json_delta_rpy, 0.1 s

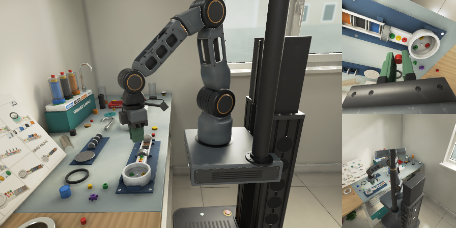R 356 151 122, 0 1 -100, -45 89 1, 15. Base. Camera 243 775 427, -1 -94 -35, -100 2 -4

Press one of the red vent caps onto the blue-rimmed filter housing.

{"arm": {"position": {"x": 6.0, "y": -25.5, "z": 7.9}, "rotation": {"roll": -0.3, "pitch": 0.4, "yaw": -4.8}, "grip": 0.00}}
